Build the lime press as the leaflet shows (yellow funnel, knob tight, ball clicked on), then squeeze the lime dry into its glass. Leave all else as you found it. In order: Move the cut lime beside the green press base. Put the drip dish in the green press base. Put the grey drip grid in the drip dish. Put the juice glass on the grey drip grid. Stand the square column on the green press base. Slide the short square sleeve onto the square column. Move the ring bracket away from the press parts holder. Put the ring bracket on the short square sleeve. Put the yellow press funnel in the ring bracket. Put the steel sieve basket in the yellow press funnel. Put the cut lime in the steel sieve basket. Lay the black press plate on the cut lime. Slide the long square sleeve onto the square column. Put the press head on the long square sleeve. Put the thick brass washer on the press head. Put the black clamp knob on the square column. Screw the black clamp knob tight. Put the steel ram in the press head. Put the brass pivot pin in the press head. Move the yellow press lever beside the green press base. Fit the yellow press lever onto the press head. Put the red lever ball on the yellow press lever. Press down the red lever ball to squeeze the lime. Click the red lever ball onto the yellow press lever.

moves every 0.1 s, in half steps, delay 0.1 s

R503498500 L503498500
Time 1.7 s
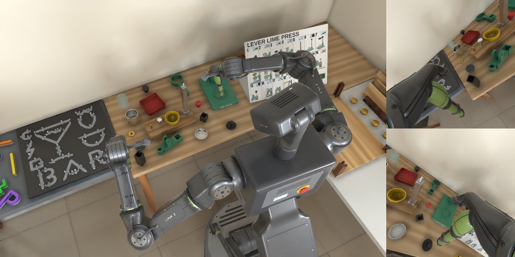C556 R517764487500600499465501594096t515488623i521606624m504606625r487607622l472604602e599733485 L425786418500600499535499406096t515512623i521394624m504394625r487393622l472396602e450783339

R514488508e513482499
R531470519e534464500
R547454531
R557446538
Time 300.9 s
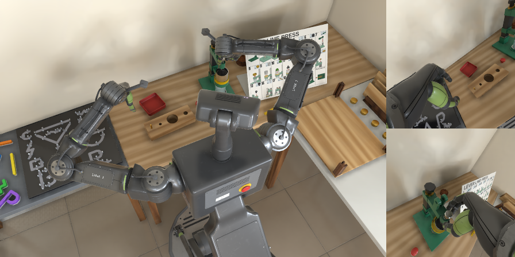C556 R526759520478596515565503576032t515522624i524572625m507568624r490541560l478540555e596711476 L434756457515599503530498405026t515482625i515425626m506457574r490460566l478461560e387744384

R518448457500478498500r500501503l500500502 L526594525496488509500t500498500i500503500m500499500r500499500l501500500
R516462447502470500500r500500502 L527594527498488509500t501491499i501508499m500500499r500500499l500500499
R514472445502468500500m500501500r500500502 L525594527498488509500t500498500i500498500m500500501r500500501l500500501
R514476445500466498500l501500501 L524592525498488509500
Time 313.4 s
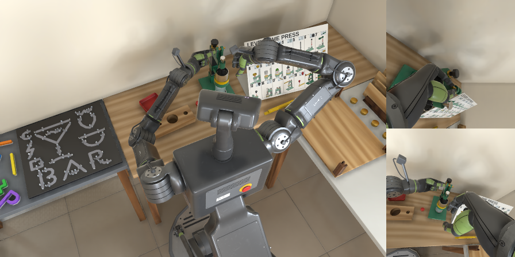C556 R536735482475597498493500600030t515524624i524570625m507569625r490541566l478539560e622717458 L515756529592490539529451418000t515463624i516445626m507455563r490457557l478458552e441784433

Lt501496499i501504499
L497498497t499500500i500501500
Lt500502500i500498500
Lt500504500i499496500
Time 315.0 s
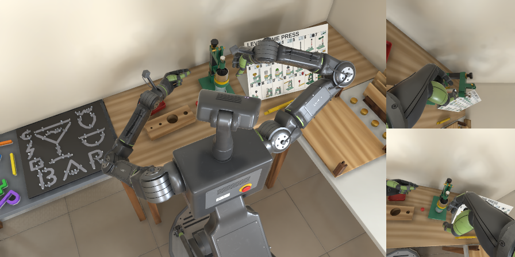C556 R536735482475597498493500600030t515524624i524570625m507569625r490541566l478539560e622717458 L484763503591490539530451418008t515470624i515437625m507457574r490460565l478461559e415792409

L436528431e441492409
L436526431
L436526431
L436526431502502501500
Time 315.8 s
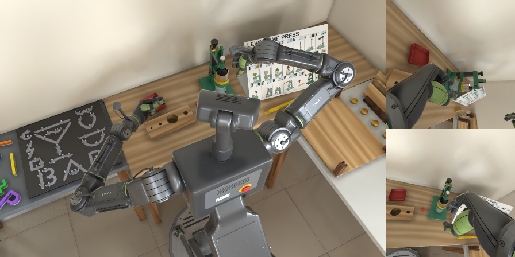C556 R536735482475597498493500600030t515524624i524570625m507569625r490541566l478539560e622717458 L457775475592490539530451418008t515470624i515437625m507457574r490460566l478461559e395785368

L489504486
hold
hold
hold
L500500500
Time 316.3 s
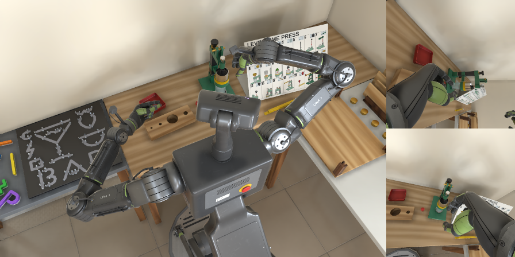C556 R536735482475597498493500600030t515524624i524570625m507569625r490541566l478539560e622717458 L455776472592490539529452418008t515470624i515437625m507457574r490460566l478461559e394783362

hold
B499499494
B498498483
B496497470
B495496459
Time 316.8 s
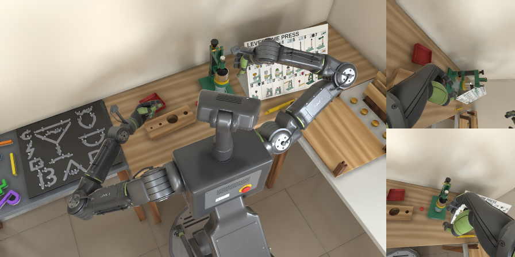C556 R539735481475597499495500600030t515524624i524570625m507569625r490541566l478539560e624717456 L457776473593490536527452417008t515470624i515437625m507457574r490460566l478461559e394783365

B494496450
B492495441
B491494434
B491493429
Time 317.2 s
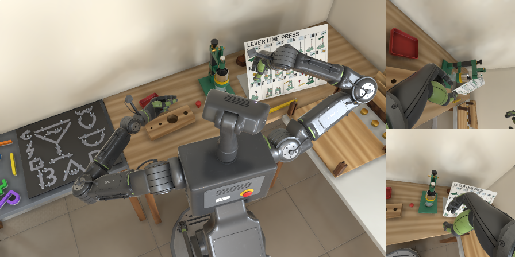C556 R557735475475597502510500599030t515524624i524570625m507569625r490541566l478539560e637717437 L475776480597490522515451414008t515470624i515437625m507457574r490460566l478461559e396783382

B490493425
B490493425
B490494425
B490494427
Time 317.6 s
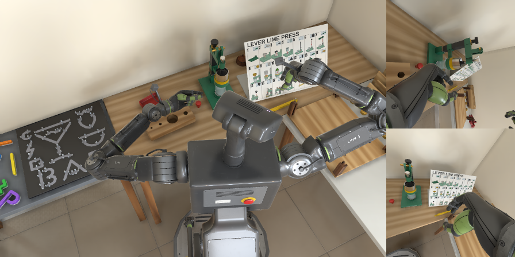C556 R582735461476597508532500595030t515524624i524570625m507569625r490541566l478539560e651717406 L503776484599490500495452413008t515470624i515437625m507457574r490460566l478461559e404783407

B491494431
B492494439
B493495447
B495496456
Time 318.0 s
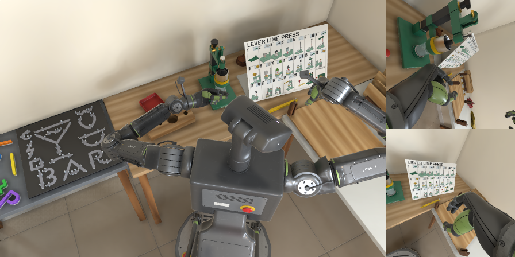C556 R601735443478597513552500586030t515524624i524570625m507569625r490541566l478539560e658717375 L529776482597490479476452416008t515470624i515437625m507457574r490460566l478461559e416783428

B496497466
B497498479
B499499490
hold
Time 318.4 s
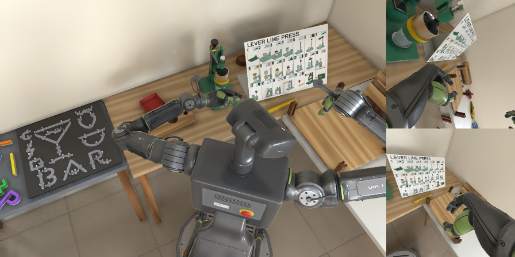C556 R610735433480597515560500580030t515524624i524570625m507569625r490541566l478539560e659717359 L543776479594490468468452419008t515470624i515437625m507457574r490460566l478461559e424783437

hold
hold
hold
hold
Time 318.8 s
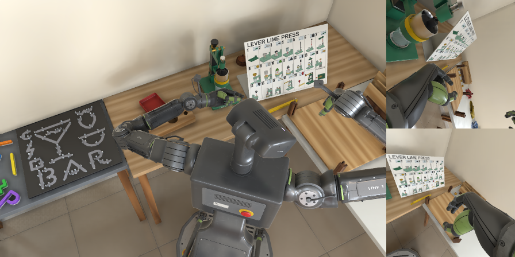C556 R610735433480597515561500579030t515524624i524570625m507569625r490541566l478539560e659717359 L543776479594490468467452419008t515470624i515437625m507457574r490460566l478461559e424783438

E505500
E525501
E556503
E590504
E616506
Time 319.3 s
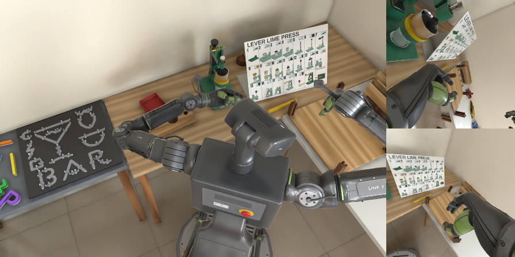C556 R610735433480597515561500579030t515524624i524570625m507569625r490541566l478539560e659717359 L543776479594490468467452419008t515470624i515437625m507457574r490460566l478461559e424783438

E629506
E626506
E608505
E577504
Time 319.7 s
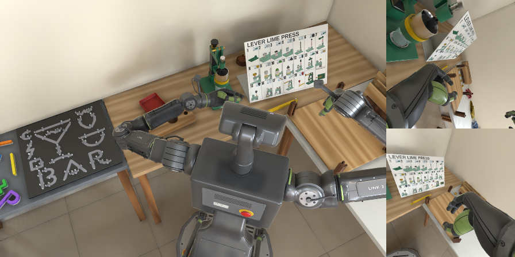C556 R610735433480597515561500579030t515524624i524570625m507569625r490541566l478539560e659717359 L543776479594490468467452419008t515470624i515437625m507457574r490460566l478461559e424783438

hold
hold
hold
hold
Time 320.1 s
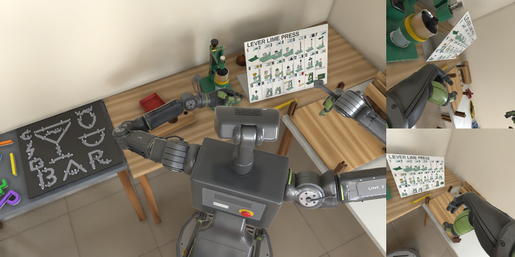C556 R610735433480597515561500579030t515524624i524570625m507569625r490541566l478539560e659717359 L543776479594490468467452419008t515470624i515437625m507457574r490460566l478461559e424783438

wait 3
Li500499501m499500501
Lt500508502i500489502m499499510
Lt500523503i502476503m498492530
Lt500535500i505466500m498465547
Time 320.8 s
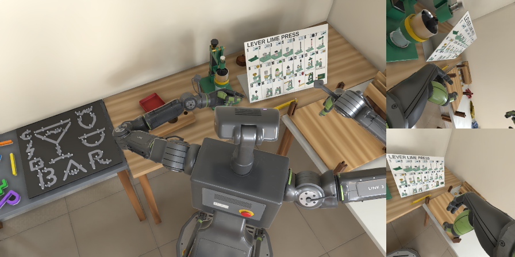C556 R610735433480597515561500579030t515524624i524570625m507569625r490541566l478539560e659717359 L543776479594490468467452419015t515474625i515430627m506457580r490460566l478461559e424783438

Lt500534496i508472497m498446539
Li507482496m501447520
Lm503468503
Lm502486500
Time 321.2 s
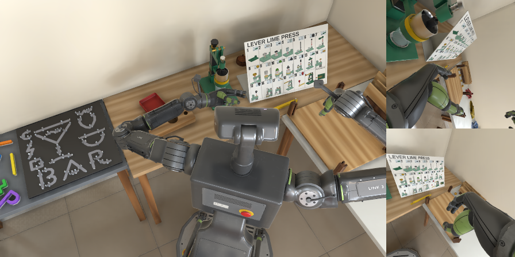C556 R610735433480597515561500579030t515524624i524570625m507569625r490541566l478539560e659717359 L543776479594490468467452419094t515510623i523399626m505402626r490460566l478461559e424783438

hold
L502500500t500492502i500503500m500506500
L514508505503496510500t500481502i500511500m500512500
L529518510508492522500m500511500
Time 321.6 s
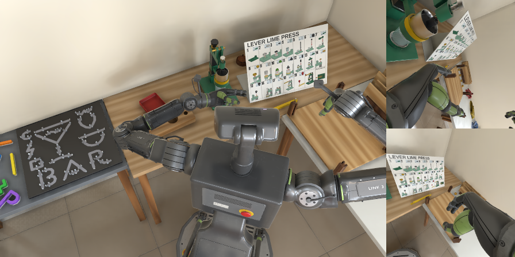C556 R610735433480597515561500579030t515524624i524570625m507569625r490541566l478539560e659717359 L543777480594491469468451419094t514508624i523400626m506398625r490460566l478461559e425783438

L541524515510490527500t500488500m500512500
L547528519510488531500t500489500i500508499m500512500
L550530521512486533500t500487500i500511500m500512500
L550530521512486533500i500512500m500512500
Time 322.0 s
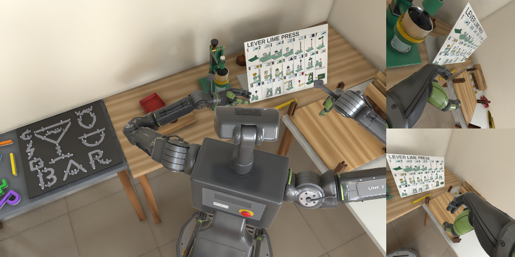C556 R610735433480597515561500579030t515524624i524570625m507569625r490541566l478539560e659717359 L553783483596514476485453413061t515489625i524412625m506414625r490460566l478461559e433786445

L551530518512488533500t500497500i500511500m500510500
L551530518512488533500t500498500i500505500m500505500
L551530516512486533500t500502500i500501500m500501500
L549530517512486535500t501495499i500502500m500502499
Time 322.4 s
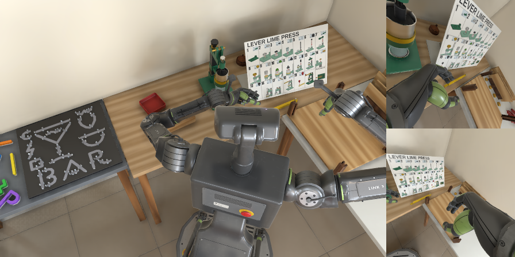C556 R610735433480597515561500579030t515524624i524570625m507569625r490541566l478539560e659717359 L564791488591539487504460409043t515482625i524424625m506424625r490460566l478461559e450790453

L551530516512486535500t500498500m500502500
L551530516512488533500t501495499i500503499m500503499
L551530516512488533500t500501500i500501500m501500500
L551530516510488533500
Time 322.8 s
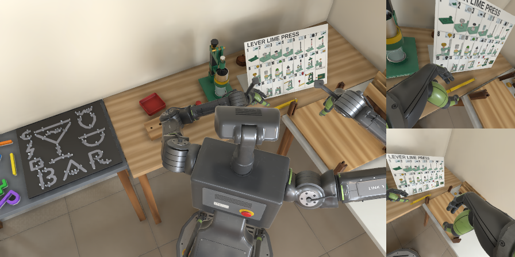C556 R610735433480597515561500579030t515524624i524570625m507569625r490541566l478539560e659717359 L575799493578562500522472407037t515479624i523426625m506426625r490460566l478461559e470790460

L553532516510488533500m500499501e593476514
L553532516512486533500e595474507
L551530516512486531500e594476499
L547530515510488529500
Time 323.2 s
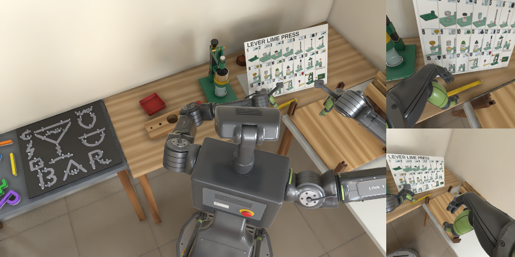C556 R610735433480597515561500579030t515524624i524570625m507569625r490541566l478539560e659717359 L587808497560579513537488408040t515481624i524426625m506425626r490460566l478461559e490785463

L535522512508492524500
L523514506507494516500
L510506501
L502500500500500502500
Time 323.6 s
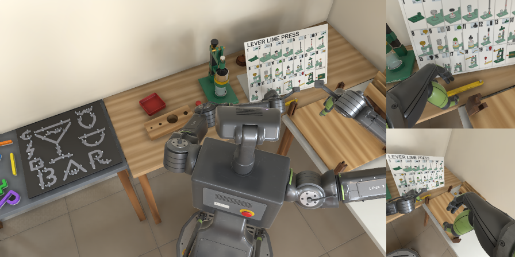C556 R610735433480597515561500579030t515524624i524570625m507569625r490541566l478539560e659717359 L594813500545586522543500410040t515481624i524426625m506425626r490460566l478461559e506781461

hold
hold
hold
L500510502t500495500i500505500m500506500
L505522508
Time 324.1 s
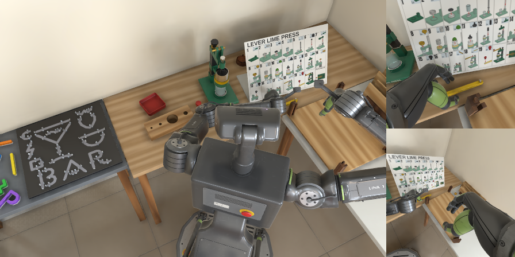C556 R610735433480597515561500579030t515524624i524570625m507569625r490541566l478539560e659717359 L594813500545587521543500410040t515481624i524426625m506425626r490460566l478461559e507781461

L509526509i500505500m500506499e508494499
L511524507t500496500i500505500m500506499e508484503
L510520505i500505500m500505500e510488501
L508518503t500497500i500505500m500504500e510492499
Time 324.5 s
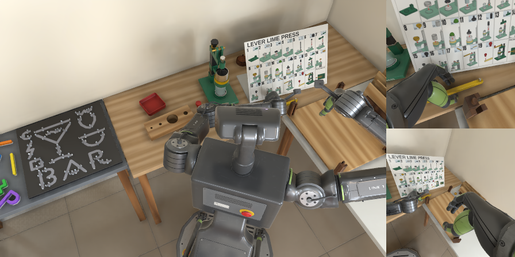C556 R610735433480597515561500579030t515524624i524570625m507569625r490541566l478539560e659717359 L596818502545587521543500410028t515476624i524432625m506433625r490460566l478461559e509780460

L506514504t500496500i500505500m500504500e508492499
L504510502t500496500i500505500m500505500e506492500
Lt500496500i500505500e504494500
Lt500496500i500506500m500503501
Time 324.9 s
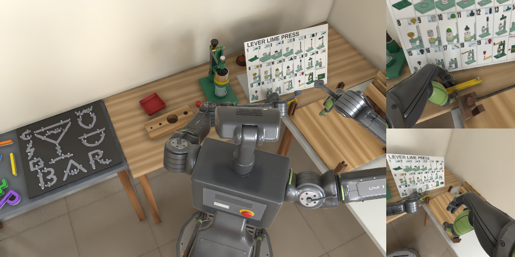C556 R610735433480597515561500579030t515524624i524570625m507569625r490541566l478539560e659717359 L598821504545586522543500410018t515471624i524438626m506439624r490460566l478461559e510778461

Lt500496500i500506500m500504501
L502506496t500496500i500506500
Lt499500500i500501499m500504500
Lm500504500
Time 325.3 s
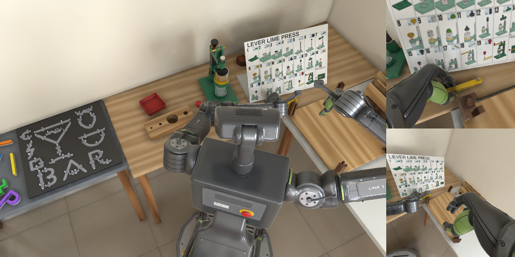C556 R610735433480597515561500579030t515524624i524570625m507569625r490541566l478539560e659717359 L598821504545587522543501410010t515468625i524444626m507442625r490460566l478461559e511778461

Lm500505500
Lt501494499i499504500m499500500
Lt501487497i499507499m499502499r500500498l501500498
Lt502482494i498509497m499504497r500500497
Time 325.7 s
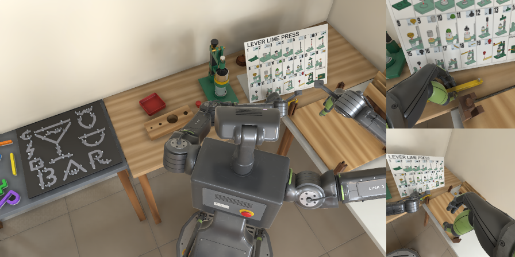C556 R610735433480597515561500579030t515524624i524570625m507569625r490541566l478539560e659717359 L598821504545587522543501410010t515469625i524444625m507445625r490460566l478461559e511778461

L498502496i498509496m499506497l501500497
L498476496t502483494i498510496m500507497r500500497e497478510
L494448496500504498500t502484495r500500497l501500497e489460521
L478428500500514498500t502486496i498509497m500506498e460458531
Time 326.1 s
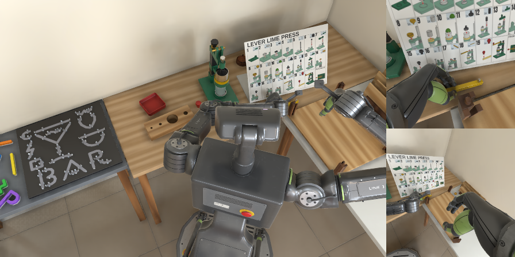C556 R610735433480597515561500579030t515524624i524570625m507569625r490541566l478539560e659717359 L598820503545587521543500409007t515466624i524445626m506444624r491460562l479461557e511776462

L460424501500526496500t502487496i498508497r499500497l500500498
L448426504500534496500t502485496i498509497l500500498
L446430502498536496500t503484495m499507497r500499497l500500498
L446432502498536496500i498510496r500499498l500499498
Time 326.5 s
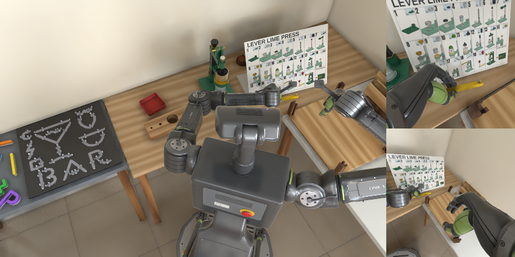C556 R610735433480597515561500579030t515524624i524570625m507569625r490541566l478539560e659717359 L591805504550586513526499404007t515467624i524445626m507444625r490460559l479461554e497768469

L448432502500538496500
L448432504500538496500i498506498m500509496r499499499
L446432502498538496500t499488496i499503499m500509496l500499499
L446432502498538494500
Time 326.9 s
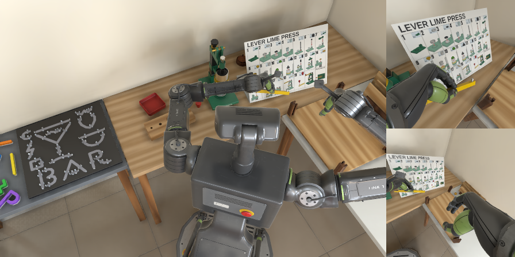C556 R610735433480597515561500579030t515524624i524570625m507569625r490541566l478539560e659717359 L580790504554584497499497400001t518463624i523451624m506444625r490459557l479460552e478763472

L446432502498536494500t498487496m499510495r500499499l500499499
L448434502498536496500
L448432504500538496500
L448434502500538496500
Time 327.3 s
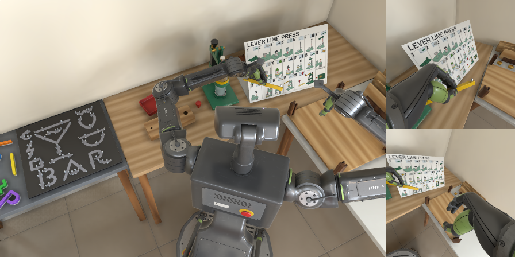C556 R610735433480597515561500579030t515524624i524570625m507569625r490541566l478539560e659717359 L569776504553582480471496404000t518463624i523451624m506444625r490458556l478459551e464757471

L448434502498536496500t497488495r500499500
L448434502498538496500
L448434502500538496500
L448434502500538496500
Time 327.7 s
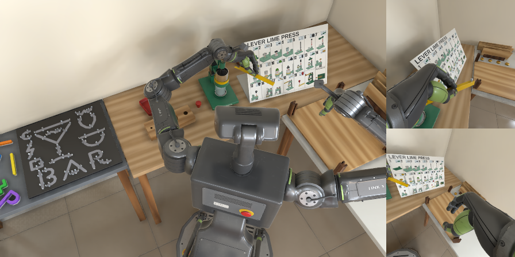C556 R610735433480597515561500579030t515524624i524570625m507569625r490541566l478539560e659717359 L557761504548580465445496416000t517463624i523451624m506444625r490457556l478459551e458753470

L450434499498538496500t496488496i499501500
L452438497498538496500
L450444499500538496500
L450458501500538496500
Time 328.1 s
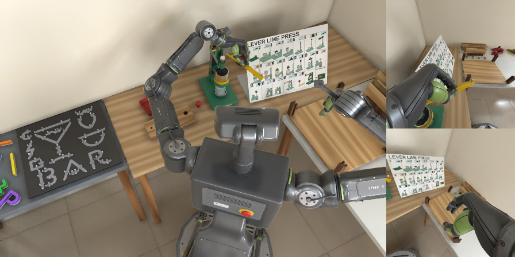C556 R610735433480597515561500579030t515524624i524570625m507569625r490541566l478539560e659717359 L546747504539578451424497435000t517463624i523451624m506444625r490457556l478459551e459748470

L452476501500536496500e516470505
L454496501500534496500e510482501
L456510503498532496500t495488495i500501499e514494501
L472526504498520498500
